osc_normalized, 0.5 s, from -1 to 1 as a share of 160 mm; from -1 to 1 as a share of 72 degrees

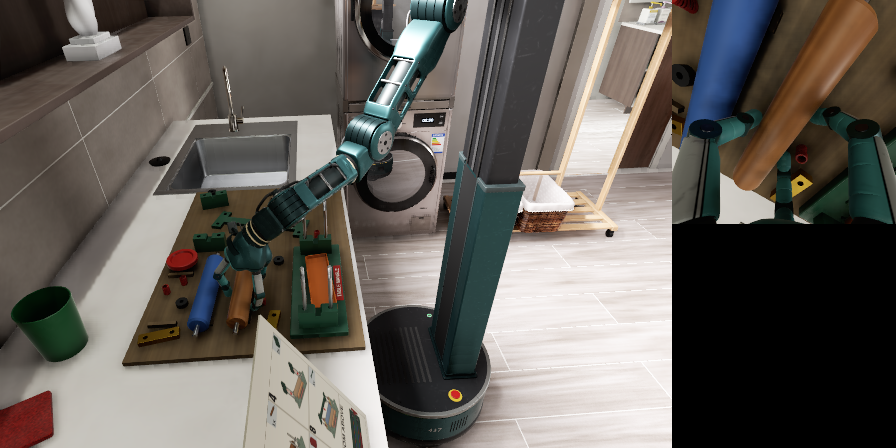R 545 351 35, 18 1 -98, -98 -2 -18, 64, tips 0 -38 153, 36 21 153, -36 21 153. Base. Camera 364 1038 672, -3 -83 -56, -100 5 -2

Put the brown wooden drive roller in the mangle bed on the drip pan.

[0.000, 0.000, 0.000, 0.000, 0.000, 0.000, 0.43, 0.000, 0.082, -0.027, -0.048, -0.023, -0.011, 0.051, -0.034, -0.018, 0.000, 0.000, 0.000]
